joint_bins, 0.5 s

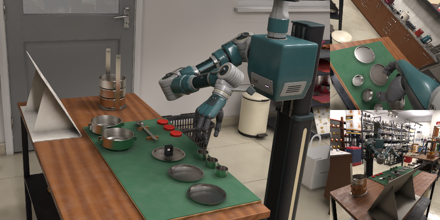R joints 61 12 -75 128 32 -106 73, 378 121 140, 1 1 -100, 93 37 1, 54, tips 15 12 124, 23 81 125, 6 82 125, -10 40 66, -22 39 60. Torso joints 654. Base. Camera 1129 1318 737, -41 -85 -34, -91 41 5

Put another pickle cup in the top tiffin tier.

127 106 87 105 110 151 148 144 128 128 128 128 128 128 128 128 128 128 128 128 128 128 128 129 128 128 128
